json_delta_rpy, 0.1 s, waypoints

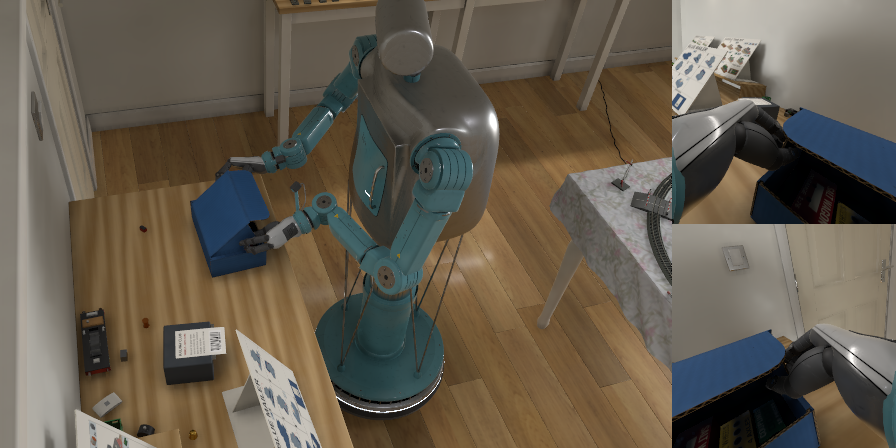R 473 -193 97, 68 53 -51, 69 -70 20, 19, tips 18 30 125, 22 69 129, 4 59 125. L 451 20 100, 79 -35 -50, -51 -84 -21, 3, tips 18 -38 124, 22 -60 128, 4 -52 125. Base. Camera 689 1256 1453, -25 -66 -71, -95 29 7

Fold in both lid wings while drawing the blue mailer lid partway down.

{"right": {"position": {"x": 0.7, "y": 0.4, "z": -0.5}, "rotation": {"roll": -0.1, "pitch": 0.1, "yaw": 0.1}, "grip": 0.56, "thumb": {"thumb_x": -2.9, "thumb_y": -17.0, "thumb_z": -0.5}, "index": {"index_x": -1.6, "index_y": 21.0, "index_z": -8.6}, "middle": {"middle_x": 0.0, "middle_y": 20.1, "middle_z": 0.7}}, "left": {"position": {"x": 0.1, "y": -1.8, "z": -1.9}, "rotation": {"roll": 0.1, "pitch": 0.6, "yaw": -1.1}, "grip": 0.01, "thumb": {"thumb_x": 0.0, "thumb_y": -9.2, "thumb_z": -2.7}, "index": {"index_x": -1.7, "index_y": 16.5, "index_z": -5.1}, "middle": {"middle_x": 0.2, "middle_y": 2.3, "middle_z": -1.4}}, "base": {"forward": 0.1, "left": 0.2, "turn_left": 0.0}}
